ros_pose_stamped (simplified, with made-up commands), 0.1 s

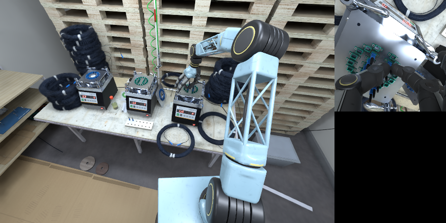R 833 5 319, -2 10 -100, -23 97 10, 0, tips 0 -12 175, 30 95 176, 0 10 177, -30 94 176. Base. Head -2 50. Camera 16 201 989, 65 -2 -76, -4 -100 0
pose: {position: {x: 0.8333, y: 0.0052, z: 0.3190}, orientation: {x: 0.116, y: -0.992, z: -0.050, w: 0.004}}
gripper: {position: 0.0000}
thumb: {thumb_x: 0.0000, thumb_y: -0.0115, thumb_z: 0.1748}
index: {index_x: 0.0303, index_y: 0.0945, index_z: 0.1762}
middle: {middle_x: 0.0000, middle_y: 0.0101, middle_z: 0.1768}
ring: {ring_x: -0.0303, ring_y: 0.0942, ring_z: 0.1760}
base: {forward: 0.0000, left: 0.0000, turn_left: 0.000}
head: {pan: -0.036, tilt: 0.865}

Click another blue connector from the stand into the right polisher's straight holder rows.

pose: {position: {x: 0.8335, y: 0.0053, z: 0.3191}, orientation: {x: 0.116, y: -0.992, z: -0.050, w: 0.005}}
thumb: {thumb_x: 0.0000, thumb_y: -0.0024, thumb_z: 0.1711}
index: {index_x: 0.0303, index_y: 0.0944, index_z: 0.1762}
middle: {middle_x: 0.0000, middle_y: -0.0077, middle_z: 0.1687}
ring: {ring_x: -0.0303, ring_y: 0.0943, ring_z: 0.1759}
base: {forward: 0.0001, left: 0.0000, turn_left: 0.000}
